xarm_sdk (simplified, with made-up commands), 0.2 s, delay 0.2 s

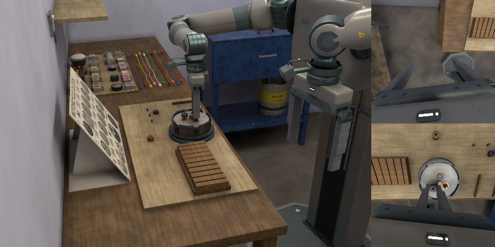R 458 -212 907, 0 0 -100, -33 -94 0, 23. L 455 391 1080, 0 0 -100, 0 -100 0, 128. Base. Camera 1021 977 1552, -36 -81 -46, -91 41 -2
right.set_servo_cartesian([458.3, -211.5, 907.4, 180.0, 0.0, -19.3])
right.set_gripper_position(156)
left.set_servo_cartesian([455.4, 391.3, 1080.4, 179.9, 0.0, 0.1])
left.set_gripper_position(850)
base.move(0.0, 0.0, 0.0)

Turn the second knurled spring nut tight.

right.set_servo_cartesian([456.3, -211.8, 906.6, 180.0, -0.1, -78.8])
right.set_gripper_position(1)
left.set_servo_cartesian([455.1, 391.3, 1080.3, 180.0, 0.0, 0.1])
base.move(0.0, 0.2, 0.0)
